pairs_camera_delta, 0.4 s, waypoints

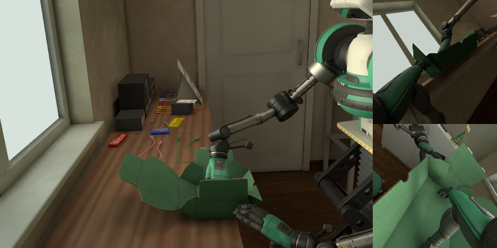R 114 252 1221, -6 96 28, -3 28 -96, 96, tips 14 -28 113, 21 121 115, 4 123 114, -12 123 111, -29 119 91. L 194 322 1073, -59 48 65, 54 83 -12, 96, tips 15 36 106, 22 -132 105, 4 -131 108, -13 -131 104, -30 -123 86. Base. Camera 1371, -5 -95 -30

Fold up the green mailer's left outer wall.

R: position x=+2 y=+10 z=+6 rotation rx=-0.1 ry=+0.1 rz=-0.5 thumb thumb_x=+1 thumb_y=+1 thumb_z=+1 index index_x=+0 index_y=-1 index_z=+0 middle middle_x=+0 middle_y=-1 middle_z=+1 ring ring_x=+0 ring_y=+0 ring_z=+0 little little_x=+0 little_y=+0 little_z=+0 | L: position x=+60 y=-25 z=-37 rotation rx=+0.3 ry=-7.1 rz=-0.9 thumb thumb_x=+0 thumb_y=+0 thumb_z=+0 index index_x=+0 index_y=+2 index_z=+2 middle middle_x=+0 middle_y=+1 middle_z=+0 little little_x=-1 little_y=-2 little_z=-3 | base forward=+0 left=+0 turn_left=+0.0
